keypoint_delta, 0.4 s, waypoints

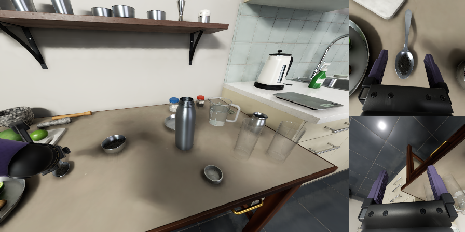R 322 125 4, 0 100 0, -87 0 50, 68. L -389 294 262, -57 60 57, 71 0 71, 62. Camera 363, 0 48 88, 100 0 0

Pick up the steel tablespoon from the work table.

R500500500500500501500500501 L451453549559570440560571440
